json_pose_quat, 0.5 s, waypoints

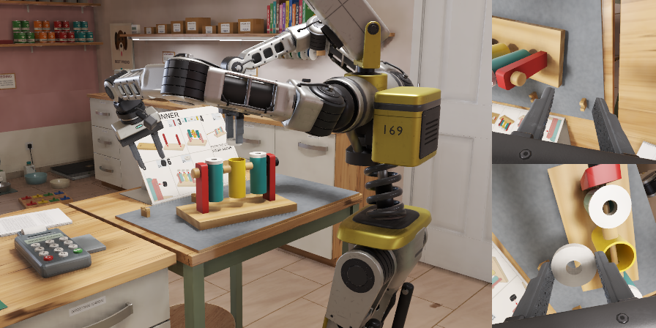R 461 -36 1083, -1 0 -100, -90 44 1, 48. L 489 287 1080, 1 -42 -91, 50 79 -36, 46. Base. Camera -492 1272 1390, 56 -80 -23, -82 -57 -1
{"right": {"position": [0.461, -0.036, 1.083], "rotation": [0.003, 0.529, -0.849, -0.001], "gripper": 0.048}, "left": {"position": [0.489, 0.287, 1.080], "rotation": [0.058, 0.251, 0.944, -0.207], "gripper": 0.046}, "base": [0.000, 0.000, 0.000]}

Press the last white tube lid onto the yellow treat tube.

{"right": {"position": [0.421, 0.017, 1.073], "rotation": [0.003, 0.535, -0.845, -0.001], "gripper": 0.038}}
